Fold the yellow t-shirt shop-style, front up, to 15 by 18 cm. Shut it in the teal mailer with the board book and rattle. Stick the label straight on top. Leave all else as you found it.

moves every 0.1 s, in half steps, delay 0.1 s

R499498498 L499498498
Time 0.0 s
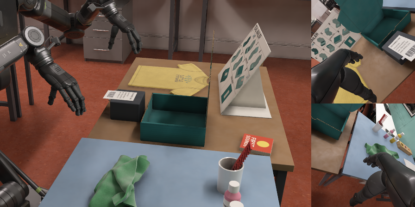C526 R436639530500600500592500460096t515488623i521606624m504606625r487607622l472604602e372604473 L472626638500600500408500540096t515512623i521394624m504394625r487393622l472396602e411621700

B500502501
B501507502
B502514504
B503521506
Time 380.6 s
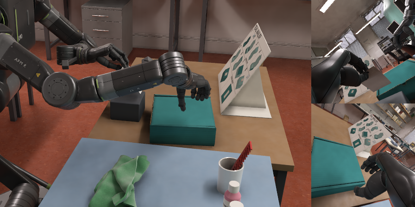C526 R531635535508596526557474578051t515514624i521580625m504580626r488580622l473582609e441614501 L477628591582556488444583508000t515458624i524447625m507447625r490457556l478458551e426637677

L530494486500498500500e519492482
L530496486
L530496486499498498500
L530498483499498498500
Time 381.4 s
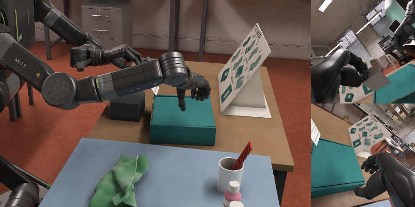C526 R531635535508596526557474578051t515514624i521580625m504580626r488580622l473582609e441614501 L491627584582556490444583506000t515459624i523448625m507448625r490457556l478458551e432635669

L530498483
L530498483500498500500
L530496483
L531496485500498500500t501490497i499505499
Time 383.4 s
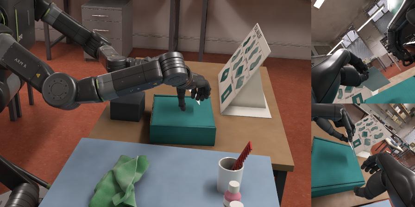C526 R531635535508596526557474578051t515514624i521580625m504580626r488580622l473582609e441614501 L526630569583556495444583503000t515459624i524448626m507448625r490457556l478458551e444626647

hold
L501498502
hold
hold
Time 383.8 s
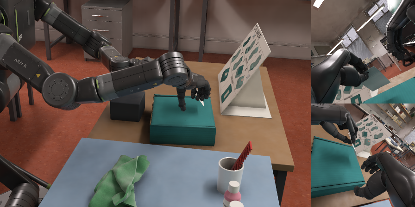C526 R531635535508596526557474578051t515514624i521580625m504580626r488580622l473582609e441614501 L529630569583556495444583503000t515459624i524448626m507448625r490457556l478458551e444626646

hold
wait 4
L498496504
hold
hold
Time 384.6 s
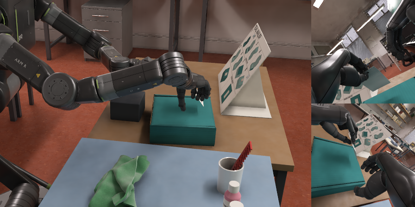C526 R531635535508596526557474578051t515514624i521580625m504580626r488580622l473582609e441614501 L529630569583556495444583503000t515459624i524448626m507448625r490457556l478458551e444626646

hold
L497498503
L494500502
L493504501
L491506502
L491508502
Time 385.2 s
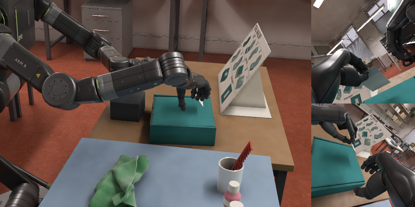C526 R531635535508596526557474578051t515514624i521580625m504580626r488580622l473582609e441614501 L528630569583556495444583503000t515459624i524448626m507448625r490457556l478458551e444626646

L491510502
L491510502
L493508501
L494508502
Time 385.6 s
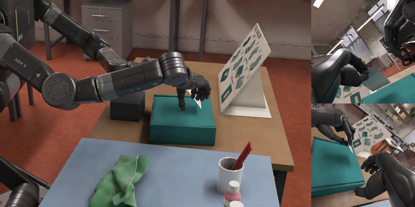C526 R531635535508596526557474578051t515514624i521580625m504580626r488580622l473582609e441614501 L527633569583556495444583503000t515459624i524448626m507448625r490457556l478458551e443628646

L494510502
L495510504
L497510503
L498510501
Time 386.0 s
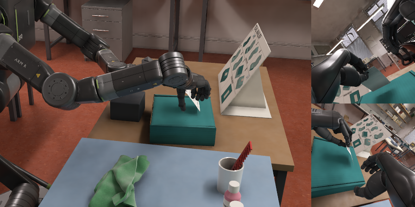C526 R531635535508596526557474578051t515514624i521580625m504580626r488580622l473582609e441614501 L526635569583556495444583503000t515459624i524448626m507448625r490457556l478458551e442629646

L497510500502500499500
L496510501
L497510503
L497508503
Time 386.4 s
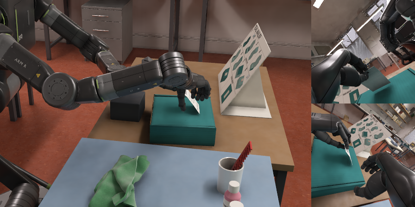C526 R531635535508596526557474578051t515514624i521580625m504580626r488580622l473582609e441614501 L526638569583556496444583503000t515459624i524448626m507448625r490457556l478458551e441630646

L494508502500500503500
L491508502
L490506503
L490506503
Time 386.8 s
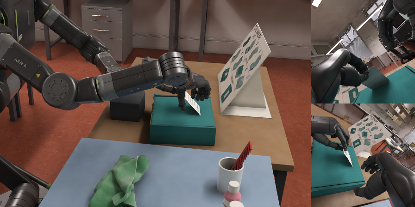C526 R531635535508596526557474578051t515514624i521580625m504580626r488580622l473582609e441614501 L525640569582557495443582503000t515459624i524448626m507448625r490457556l478458551e440631646

L487506503
L487506503e500500503
L487506503
L490506503500500503500
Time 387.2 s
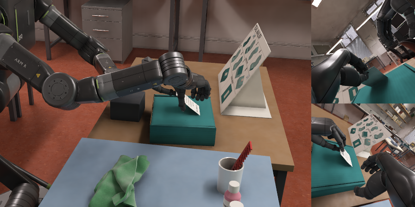C526 R531635535508596526557474578051t515514624i521580625m504580626r488580622l473582609e441614501 L523642569582557495443582504000t515459624i524448626m507448625r490457556l478458551e440632646

L491508502
L491506502500500503500
L491508502501500504500
L491508502
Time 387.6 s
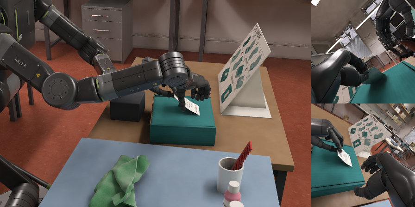C526 R531635535508596526557474578051t515514624i521580625m504580626r488580622l473582609e441614501 L521644569581558495442581504000t515459624i524448626m507448625r490457556l478458551e439632647

L493508503501500504500
L493508503
L494508502498500504500
L493508501498500504500
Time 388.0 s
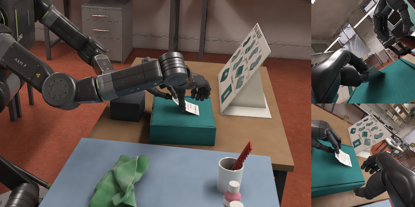C526 R531635535508596526557474578051t515514624i521580625m504580626r488580622l473582609e441614501 L520646569579561496439580504000t515459624i524448626m507448625r490457556l478458551e438633647

L493508501501500504500
L491508502501500504500
L494508502499500506500
L494508502m499505498
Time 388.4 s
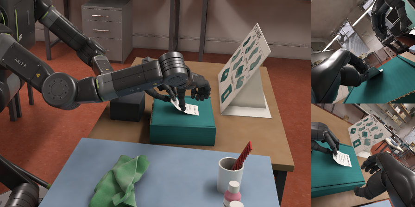C526 R531635535508596526557474578051t515514624i521580625m504580626r488580622l473582609e441614501 L519649569577563496437578504000t515459624i524448626m507448625r490457556l478458551e438634647

L494508502501500504500
L494510502501500504500
L497508503
L497506503500500503500
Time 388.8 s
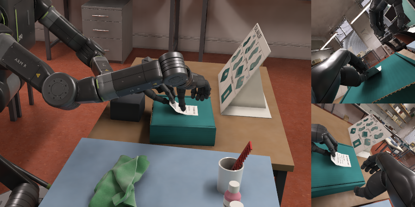C526 R531635535508596526557474578051t515514624i521580625m504580626r488580622l473582609e441614501 L518651569575566496434575504000t515459624i524448626m506448625r490457556l478458551e437635647

L497504503
hold
hold
hold
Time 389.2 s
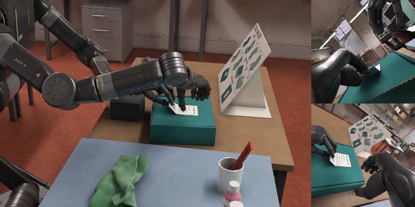C526 R531635535508596526557474578051t515514624i521580625m504580626r488580622l473582609e441614501 L518653569574567496433574504000t515459624i524448626m506448625r490457556l478458551e437635647

R499498506t500503500i500497500m500497500r500497500l500497500
R502498512t500505500i500495500m500494500r500495500l500495500
R504500517500502497500r500495500l500495500
R506502521t500504500i501495500m500494500r500495500l500495500 L497496503
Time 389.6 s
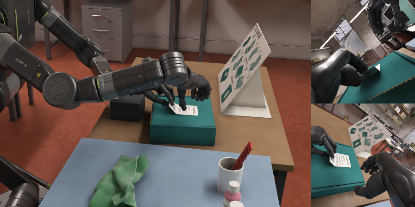C526 R531635536509596526557474578044t515517624i520576625m504576626r488577622l473579609e441614502 L518653569574567496433574504000t515459624i524448626m506448625r490457556l478458551e437635647

R506502523500502497500t500504500i501495500m500494500r500495500l500495500
R507502525t500504500i500495500m500494500r500495500l500495500 L496498501
R507504525500504497500t500504500i500495500m500494500r500495500l500495500
R507504525t500504500i500495500m500494500r500495500l500495500 L496498501
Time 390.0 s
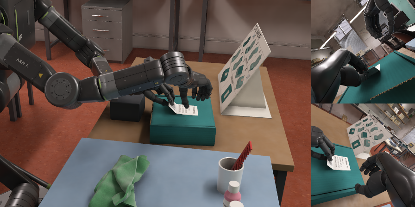C526 R534637542511596526558473577032t515522624i521570626m504568626r488570622l473572609e442615505 L517653569574567496433574504000t515459624i524448626m506448625r490457556l478458551e436635647

R506504526t500504500i500495500m500494500r500495500l500495500
R506504526500502497500t500504500i500494500m500494500r500495500l500495500
R506504523500504497500t500505500i500494500m500494500r500495500l500495500 L497496503
R504506525t499505500i500494500m500494500r500495500l500495500
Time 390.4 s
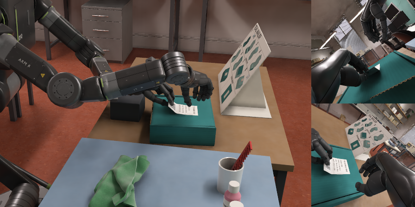C526 R535638546513596526559472575020t516527624i521563626m504561626r488564622l472566609e443616507 L517652569574567496433575504000t515459624i524448626m506448625r490457556l478458551e436635647

R506504526500502497500t499505500i500494500m500494500r500495500l500495500
R506504526500502497500t500505500i500494500m500494500r500495500l500495500 L497498503
R504506525t500505500i500494500m500494500r500495500l500495500
R506506526t500505500i500494500r500495500l500495500
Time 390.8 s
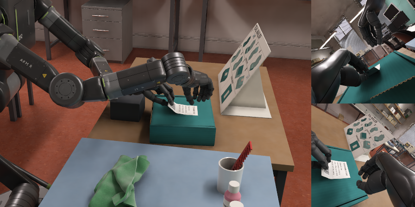C526 R537640551514595526560471575007t515533624i521556626m504553626r488558622l472560609e443617510 L517652569574567496433574504000t515459624i524448626m506448625r490457556l478458551e436635647

R507506528t500505500i500494500r500495500l500495500
R507504528t500505500m500498499r500495500l500495500
R505506529t500505500r500496500 Lt500490497m500504498
R504506527t500505500
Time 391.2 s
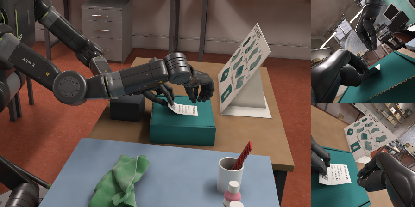C526 R538641556514595526560471575000t515538625i521551626m504551625r488553622l472554609e444617513 L517652569574567496433574504000t515459624i524448626m506448625r490457556l478458551e436635647

R504508527t500503499i500498499
R504506527t501511496i499493497m500497499
R504508527t502518493i499490496m501496498
R503508526t502514495i499492497
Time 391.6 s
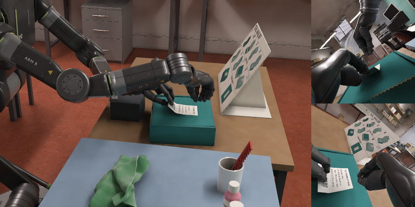C526 R540643561514595526560471575000t515541624i521550625m504549625r488551622l472553609e446616517 L517652569574567496433574504000t515459625i524448626m506447625r490457556l478458551e436635647

R503510523t501503499i499497499m501500500
R503510520t500501499i499498499m499500500
R502510519t500501499m499500500
R500512516
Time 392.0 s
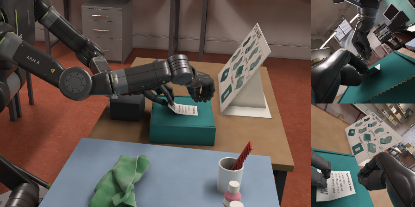C526 R541646566514595526560471575000t515541624i521551626m504549625r488551622l472553609e446616520 L517652569574567496433574504000t515459625i524448626m506447625r490457556l478458551e436635647

R499514511
R500516510
R499518508
R498520507
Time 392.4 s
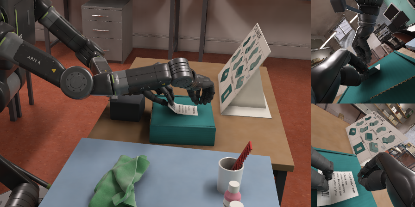C526 R541650568514595526560471575000t514541624i521551626m504549625r488551622l472553609e447616523 L517652569574567496433574504000t515459625i524448626m506447625r490457556l478458551e436635647

R497518505
R498512504
hold
hold
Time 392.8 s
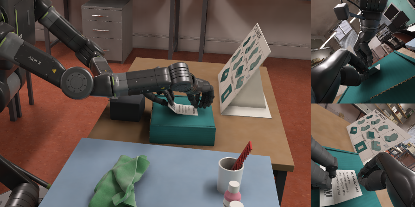C526 R541653569514595526560471575000t514541624i521551626m504549625r488551622l472553609e446617524 L517652569574567496433574504000t515459625i524448626m506447625r490457556l478458551e436635647

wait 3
R496500501
Ri500497499
R496502501
R496502501
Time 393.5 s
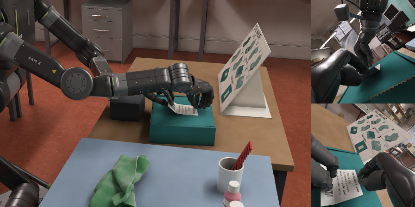C526 R541654569514595526560471575000t514541624i521551626m504549625r488551622l472553609e446618524 L517652569574567496433574504000t515459625i524448626m506447625r490457556l478458551e436635647

R494502502
R496502501
hold
R498502501
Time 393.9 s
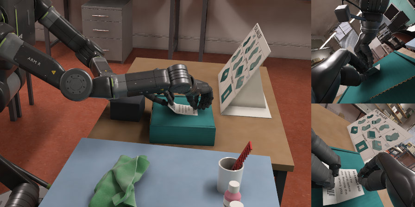C526 R541655569514595526560471575000t514541624i521551626m504549625r488551622l472553609e446618524 L517652569574567496433574504000t515459625i524448626m506447625r490457556l478458551e436635647

R497502503
R497502503
R498502501
R498504501
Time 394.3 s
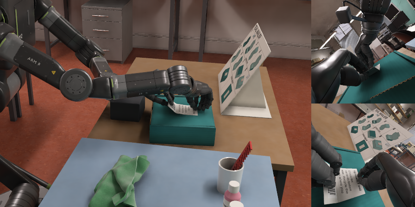C526 R541656569514595526560471575000t514541623i521551626m504549625r488551622l472553609e446618524 L517652570574567496433575504000t515459625i524448626m506447625r490457556l478458551e436635647

R498498501t502512496i499492497m501497499
Rt503522491i498487494m501495497
Rt504525488i498485493m501493496
hold
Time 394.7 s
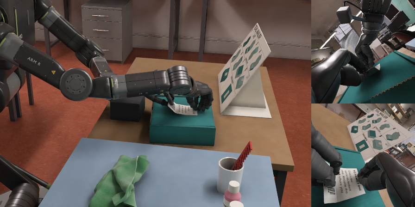C526 R541656569514595526560471575000t514543623i521551625m504549625r488551622l472553609e446618524 L517653570574567496433574504000t515459625i524448626m506447625r490457556l478458551e436635647

Rt504522488i501485493m500494497
Rt504521488
Rt503515492i502488495m500496498
R498500501t501505497i500494498m500499499
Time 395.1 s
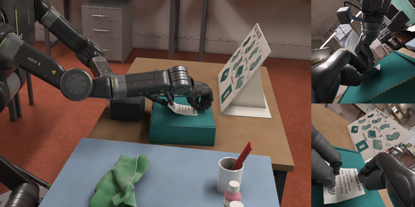C526 R541656569514595526560471575000t514546622i522551625m504549625r488551622l472553609e446618524 L517652570574567496433574504000t515459625i524448626m506447625r490457556l478458551e436635647

R498502501t500496500i499500500m500501500
R497504503t500495501m500501501
R496504501i499500500
R496506501t500499500m500501501
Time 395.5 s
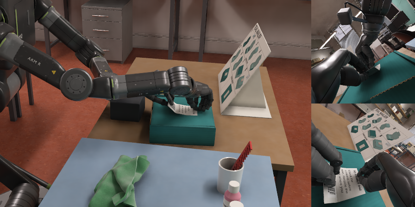C526 R541656569514595526560471575000t514543621i523552626m504549624r488551622l472553609e446618524 L517652570574567496433575504000t515459625i524448626m506447625r490457556l478458551e436635647

R497508500t501509496i499493497m500498499
Rt502519491i498488495m500495498
Rt502520490i498487494m501495497
Rt501510495i499493497m501497499
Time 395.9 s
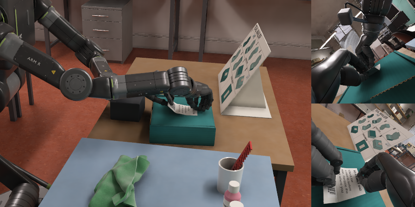C526 R541656569515595526559470575000t514545620i523550625m503549624r488551622l472553609e446618524 L517652570574567496433575504000t515459625i524448626m506447625r490457556l478458551e436635647

Rt500500499i499498500m501500501
Rt499493502i498503501m500501501
hold
Lt500491497
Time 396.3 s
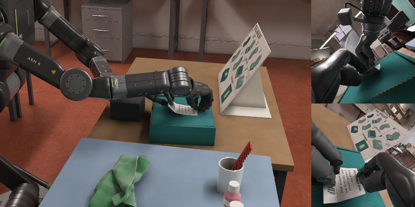C526 R541656569515595526559470575000t514544620i523551626m504549624r488551622l472553609e446618524 L517652570574567496433575504000t515459625i524448626m506447625r490457556l478458551e436635647

Lt500496499i500502499m500502499
Lt500501500i500499500m500499500
Ri501502501 Lt500501500
Lt500502500i500498500m500498500
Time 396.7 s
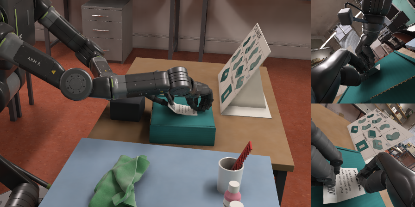C526 R541656569515595526559470575000t514543621i522550626m504549624r488551622l472553609e446618524 L517652570574567496433575504000t515459625i524447626m506447626r490457556l478458551e436635647

Rt500498500i501501500 Lt500502500i500497500m500497500
Rt501508497i500495498m500498500 Lt500504500i500496500m500496500
Rt502516492i499490495m500496498 Lt500511500i500491500m500491500r500500503l500502504
Rt500508497i499497499m500498500 Lt500511499r500501504l500501503
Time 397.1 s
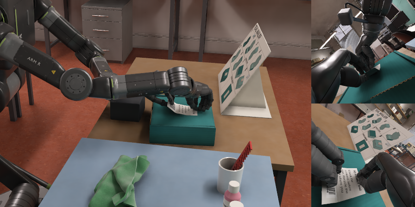C526 R541656569515595526559470575000t514543621i523549625m504549624r488551622l472553609e446618524 L517652570574567496433575504003t515462625i524444626m506444625r490457556l478458551e436635647

Rt500498500i500503501m500501501 Lt500510499r500502507l501502506
Rt500495502i500505502m500502502 Lt500507499r500501504l501501504
Rt499496501 Lr500499504l500500503
Rt499497501 Lt500501500r500500502l500500502
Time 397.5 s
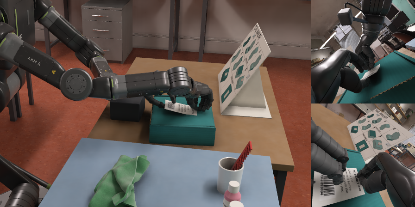C526 R541656569515595526559470575000t514542621i523551626m504549624r488551622l472553609e446618524 L517652570574567496433575504022t515474624i524437626m506436625r490459562l479461557e436635647

Rt499499500m500501501 Lr500500502
Rt499498501i499499500 Lt500498500
Lt500497500r500501501l501500501
Ri499498499 L498494501r500501501
